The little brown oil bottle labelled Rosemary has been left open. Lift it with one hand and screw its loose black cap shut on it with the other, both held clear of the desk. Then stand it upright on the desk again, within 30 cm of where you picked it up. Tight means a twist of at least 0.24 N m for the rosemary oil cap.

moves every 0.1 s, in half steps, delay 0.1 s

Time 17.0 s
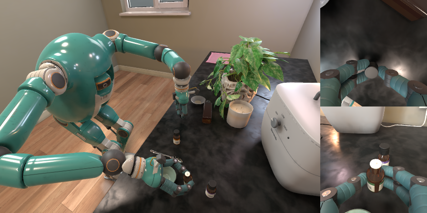C538 R511618316590544500500500400020t500484644i512520646m488521646e386573305 L516628398500600500523500403012t500514645i512485646m488484646e498576469

R497416552500484504500 L496454496498482500500t500491497
R496426572500480504500 L496452496500482500500t500490496
R493444589500478504500 L496450496500480500500i500507497
R492464599500478504500 L496450494500480502500
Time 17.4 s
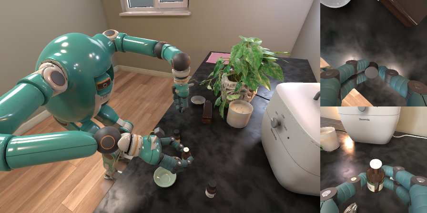C538 R510601329588546510512499401020t500484644i512520646m488521646e387559305 L515618397501600500537499407013t500515645i512485646m488484646e498570468

R492480605500478502500 L494452492500480502500t500491497i500506498m500507498e500462492
R494494607500478502500 L491452490500480500500e500452492
R494506605500478502500 L491452488500480500500e497452490
R492516603500478502500 L491454486500482500500e493460488
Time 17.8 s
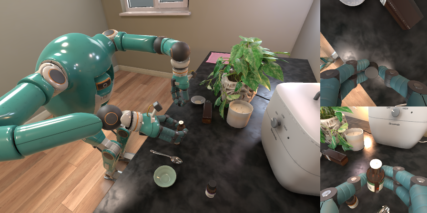C538 R508597348585548522526499403020t500484644i512520646m488521646e391562305 L514609396500600500549500413013t500515645i512485646m488484646e498564467

R491524597500478502500 L487458483500482500500t500493497i500506498e491462484
R493526591500476502500 L485458479500480500500t500494497i500505498m500506498e487458485
R495528580500476502500m500472488 L483466477500480500500t500495498i500504499e487468479
R496528570500478500500 L481474475500480500500m500505498
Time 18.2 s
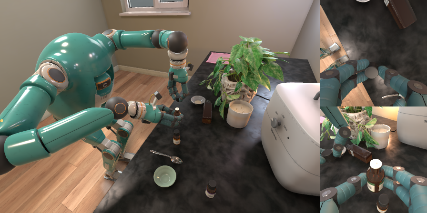C538 R506602372578549538544500410020t500484644i512520646m488521646e401573306 L511598391500600500562500422013t500515645i512485646m488484646e495553462

R495532558502478500500 L481490477500480500500t500492497i500505498m500506498
R497526548502478500500 L481492477498482500500i500506498m500507498
R496526536500478500500 L485502481500482500500
R499522524500480500500 L489506485500482500500
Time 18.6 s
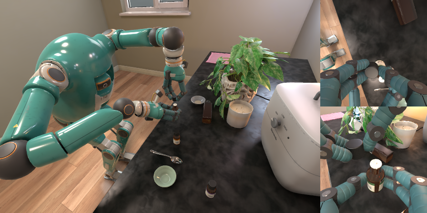C538 R505608383572549549556500417020t500484644i512520646m488521646e405577308 L507596387500600500572500430013t500515645i512485646m488484646e493552459

R501518512502486500500 L494508492500486500500
R500510504502490500500 L498506496500492500500
L500502498500496500500
R500500500 L500500500
